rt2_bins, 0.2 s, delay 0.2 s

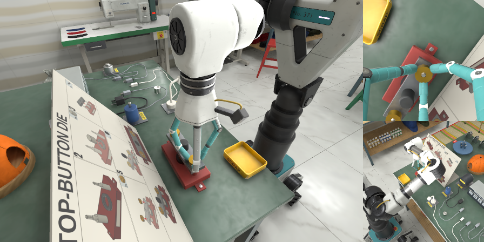R 546 83 79, 0 0 -100, 100 -4 0, 23, tips 0 -18 198, 15 10 198, -16 9 199. Base. Camera 712 309 444, -38 -65 -65, -85 52 -2

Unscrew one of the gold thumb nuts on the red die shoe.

0 128 128 128 129 128 219 243 128 128 128 128 128 128 128 128 128 128 128 128
